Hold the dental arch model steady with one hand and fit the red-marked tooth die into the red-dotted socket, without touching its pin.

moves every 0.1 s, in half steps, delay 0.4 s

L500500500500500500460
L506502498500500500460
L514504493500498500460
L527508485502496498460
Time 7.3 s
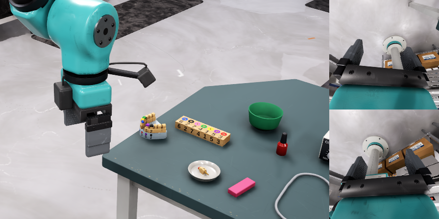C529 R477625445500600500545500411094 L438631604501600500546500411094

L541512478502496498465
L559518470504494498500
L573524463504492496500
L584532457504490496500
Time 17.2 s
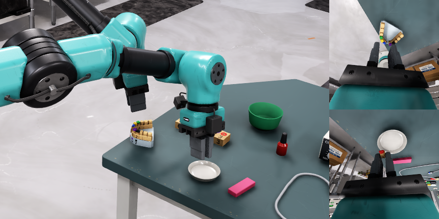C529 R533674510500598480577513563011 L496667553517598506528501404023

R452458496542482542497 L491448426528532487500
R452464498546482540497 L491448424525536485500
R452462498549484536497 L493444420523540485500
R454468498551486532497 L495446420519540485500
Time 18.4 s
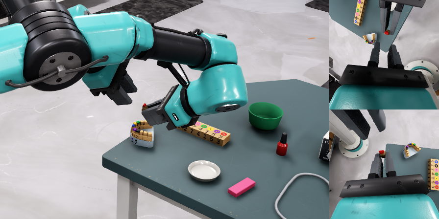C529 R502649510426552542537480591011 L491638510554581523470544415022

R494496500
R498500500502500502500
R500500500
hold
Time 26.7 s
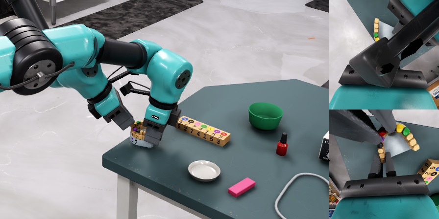C529 R507685541483598506528499596011 L491678548559579515523501403008

L500506500498500504500
L500506500498502506500
L500504498498502504500
hold
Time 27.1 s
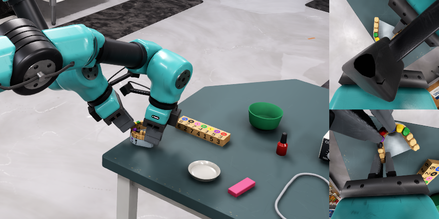C529 R507685541483598506528499596011 L491679548559579515523501403008

hold
L502502500498500508500
L504502502499500514500
L504502502499500514500
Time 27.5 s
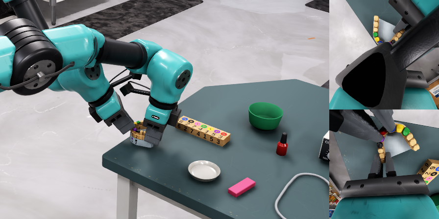C529 R507685541483598506528499596011 L491680548557581513522500403008

L502504502496500512500
L502504500498500508500
L500502500500498506500
L500504500500498504500
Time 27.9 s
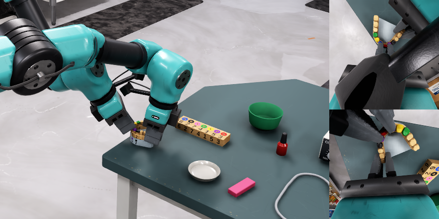C529 R507685541483598506528499596011 L491681548553584513522501403008

hold
L500504500500500502500
hold
hold
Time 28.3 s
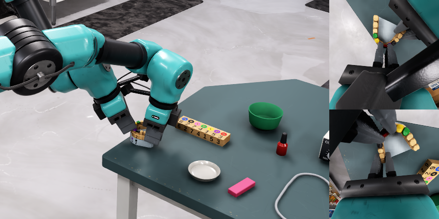C529 R507685541483598506528499596011 L492681548547588511522501403008

L500504500500500502500
L500502500498500504510
L500502500500500504507
hold
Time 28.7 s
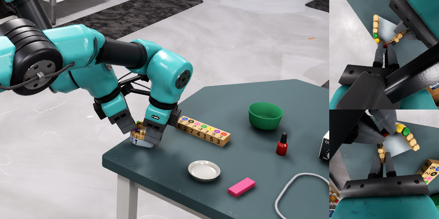C529 R507685541483598506528499596011 L492681548546588511522501403008

L502504498500500500500
hold
hold
L502496502
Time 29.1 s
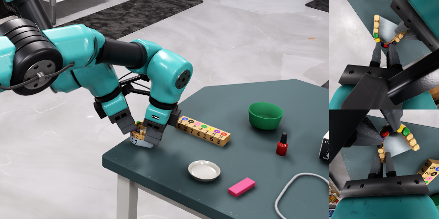C529 R507685541483598506528499596011 L492681549545589511523500403017

L502488502
L502488502
L500492502
L494496508
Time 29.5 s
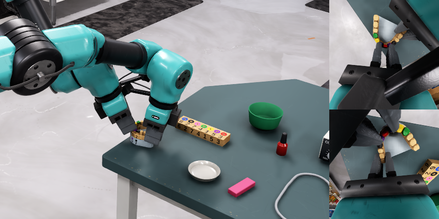C529 R507685541483598506528499596011 L492681548545589511522500403015

L490500512
L492506512
L496508508500502498500
L498508504
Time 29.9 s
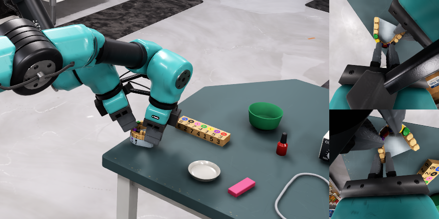C529 R507685541483598505528499596011 L492679549545589511522500403015

L498510502
L500512500
L500512500
L500514500
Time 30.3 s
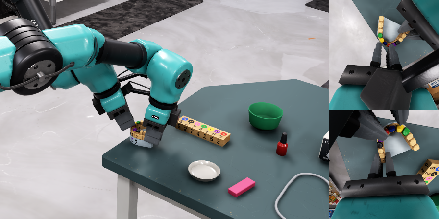C529 R507685541483598505528499596011 L490680551545589510522500402016

L500514500
L498516500
L498518500
hold
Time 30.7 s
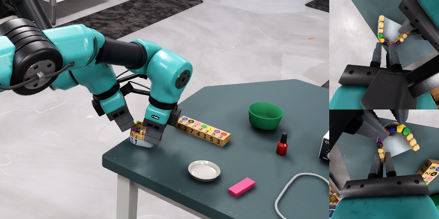C529 R507685541483598506528499596011 L490681551546588510522500402015

hold
L498512500
R500500500500500500521 L498508500
L498500500
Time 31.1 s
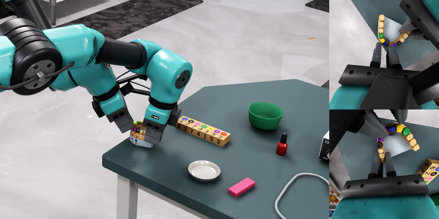C529 R507685541483598506528499596011 L490681551546588510522500402016

L496488502
L494474504
L490466504
L484462507
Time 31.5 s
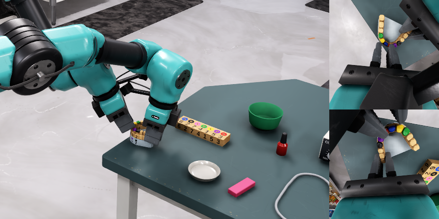C529 R507685541483598506528499596012 L490681551546588510521500402016

R500500500500500500513 L478458511500500502529
R500494500 L478456513
R500488500 L478458511
R504470498 L478460509
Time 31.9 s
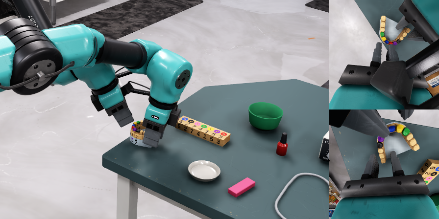C529 R507685541483598506528499596032 L489676552546588510522500402015

R512454494 L482466509
R526444487 L488474506
R533446485 L492484502
R529456485
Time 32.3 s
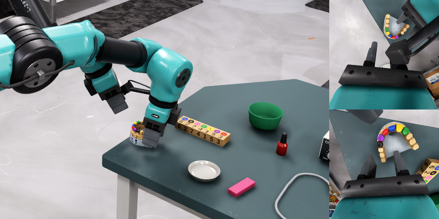C529 R507684541483598506528499596045 L485668554545589510522500402033

R520472489
R512488494 L500502500
hold
hold
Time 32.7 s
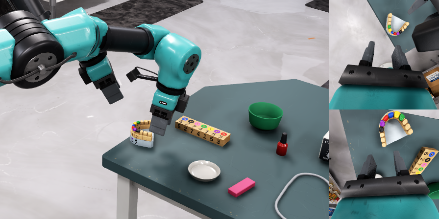C529 R512672538484598506528499596045 L482661556545589510522500402044

hold
hold
hold
hold
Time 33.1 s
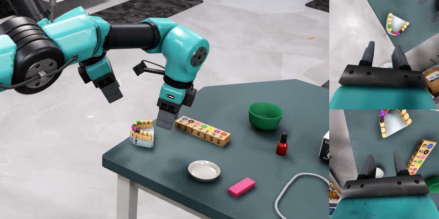C529 R514669537483598506528499596045 L481661556545589510522500402044

hold
hold
hold
hold
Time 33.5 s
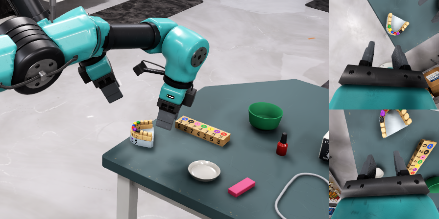C529 R514669537483598506528499596045 L481661556545589510522500402044

hold
hold
hold
hold
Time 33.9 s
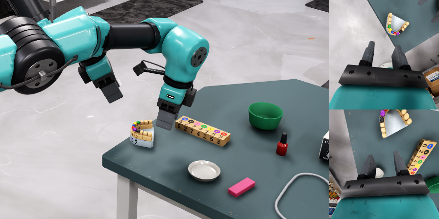C529 R514669537483598506528499596045 L481661556545589510522500402044

done
